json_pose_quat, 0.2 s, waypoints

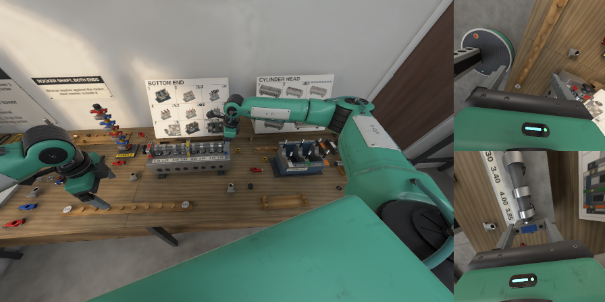R 609 -187 947, 5 16 -99, 95 -32 0, 63. L 465 261 1028, 0 0 -100, 100 -3 0, 99. Base. Camera 129 -25 1476, 62 -22 -76, -33 -94 0
{"right": {"position": [0.609, -0.187, 0.947], "rotation": [0.049, -0.810, -0.581, -0.067], "gripper": 0.063}, "left": {"position": [0.465, 0.261, 1.028], "rotation": [0.001, 0.716, 0.698, 0.001], "gripper": 0.099}, "base": [0.000, 0.000, 0.000]}

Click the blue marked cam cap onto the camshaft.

{"right": {"position": [0.610, -0.188, 0.949], "rotation": [0.047, -0.811, -0.579, -0.068], "gripper": 0.054}, "left": {"rotation": [0.000, 0.716, 0.698, 0.002]}}
